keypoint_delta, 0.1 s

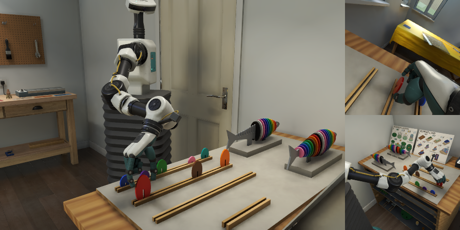R -90 356 730, 12 98 -18, -78 -2 -63, 36, tips 15 11 125, 15 82 125, 6 44 74, -10 40 66, -21 39 59. Base. Camera 439, 0 22 98, 100 1 0

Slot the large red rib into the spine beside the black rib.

R500511501495500494507500503t500505500i500495500m500500500r500500500l501500500 B500500500
